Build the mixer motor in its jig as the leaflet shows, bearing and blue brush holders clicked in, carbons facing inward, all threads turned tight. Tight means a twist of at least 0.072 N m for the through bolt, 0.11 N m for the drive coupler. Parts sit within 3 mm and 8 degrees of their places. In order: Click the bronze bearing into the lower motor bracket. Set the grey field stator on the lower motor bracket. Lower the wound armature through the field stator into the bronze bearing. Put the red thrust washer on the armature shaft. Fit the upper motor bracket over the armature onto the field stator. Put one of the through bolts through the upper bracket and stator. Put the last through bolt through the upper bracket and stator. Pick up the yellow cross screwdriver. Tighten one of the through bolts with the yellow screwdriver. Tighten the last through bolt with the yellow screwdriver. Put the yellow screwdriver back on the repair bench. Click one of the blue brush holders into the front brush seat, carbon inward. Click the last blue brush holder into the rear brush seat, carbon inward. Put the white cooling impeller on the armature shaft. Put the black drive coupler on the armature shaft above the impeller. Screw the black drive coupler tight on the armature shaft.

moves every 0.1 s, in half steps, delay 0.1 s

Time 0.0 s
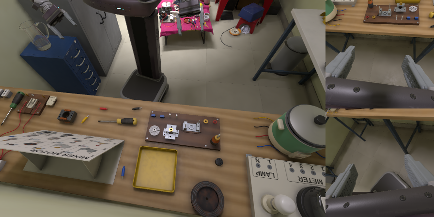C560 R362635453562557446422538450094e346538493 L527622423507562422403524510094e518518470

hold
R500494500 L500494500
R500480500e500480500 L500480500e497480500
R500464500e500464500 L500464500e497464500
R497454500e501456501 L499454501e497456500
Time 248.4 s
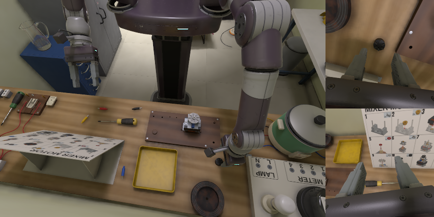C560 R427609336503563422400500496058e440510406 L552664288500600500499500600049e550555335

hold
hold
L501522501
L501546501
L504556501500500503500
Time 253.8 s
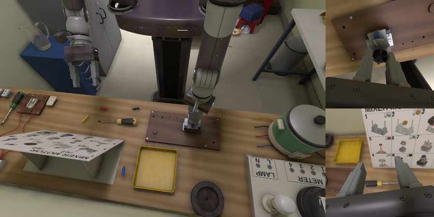C560 R427609337503563422400500496058e440510406 L526646328500600501416500555027e531523349

L500502503500490500500
L501502501500504500500
L503502500500520500500
L503502500500524500500
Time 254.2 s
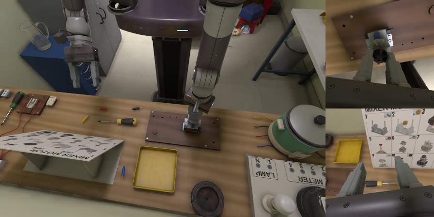C560 R427609336503563422400500496058e440510406 L526646328500600501417500555027e531523349

L503502503500516500500
L501502504500496500500
L501502504500478500500
L500502503500470500500
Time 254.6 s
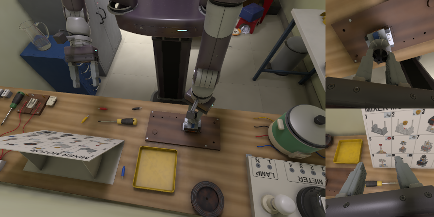C560 R427609336503563422400500496058e440510406 L526646328500600501419500559027e531522349

L499504501500474500500
L500506503500496500500
L503508503500516500500
L503510503500516500500
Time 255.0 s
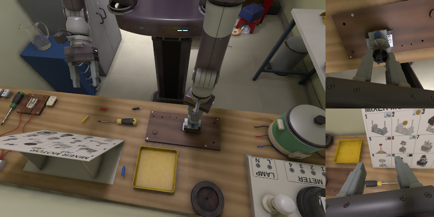C560 R427609336503563422400500496058e440510406 L526646328501600501413500549027e531523349

hold
hold
L501500501
L501494501
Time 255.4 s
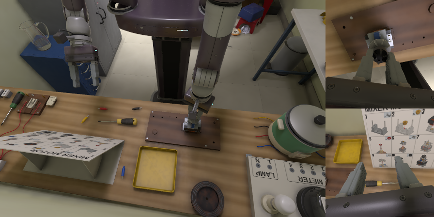C560 R427609336503563422400500496058e440510406 L526646328501600500416500555027e531523349

L501492501
hold
hold
hold
